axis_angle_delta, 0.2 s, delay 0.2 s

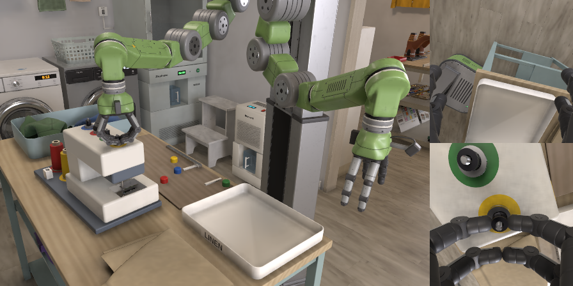R 556 192 1015, 0 0 -100, -100 -4 0, 13, tips 18 -15 131, 18 13 131, -18 8 128, -18 -7 128. L 47 587 997, 0 0 -100, 84 55 0, 126, tips 18 74 147, 18 -74 147, -18 -74 147, -18 74 147. Base. Camera 619 1169 1422, -31 -87 -39, -94 33 1

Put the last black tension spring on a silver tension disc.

right position: -0.1 -0.1 3.1; rotation: -0.02 0.16 0.99 0.5; gripper: 2.6; thumb: 0.0 -0.7 0.0; index: 0.0 0.8 0.0; middle: 0.0 1.1 0.2; ring: 0.0 -1.2 0.2
left position: 0.0 0.0 0.0
base: 0.0 0.0 0.0
